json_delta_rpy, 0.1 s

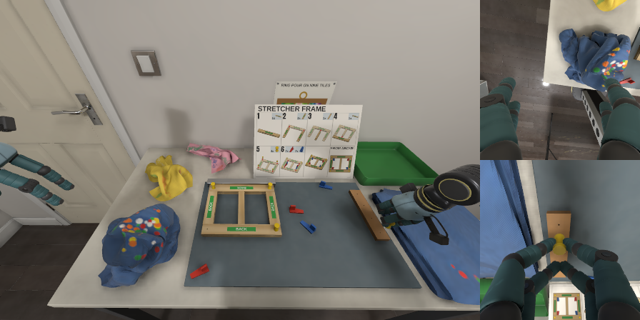R 348 -486 883, 24 -3 -97, 14 99 0, 5, tips 19 -11 130, 19 10 130, -19 5 131, -19 -6 131. L 399 371 1083, 0 0 -100, 0 -100 0, 112, tips 19 66 131, 19 -66 131, -19 -66 131, -19 66 131. Base. Camera 135 -12 1358, 74 -11 -66, -14 -99 0

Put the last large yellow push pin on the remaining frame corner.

{"right": {"position": {"x": 1.7, "y": 12.9, "z": 12.1}, "rotation": {"roll": 0.0, "pitch": 0.2, "yaw": 1.1}, "grip": 0.00}}
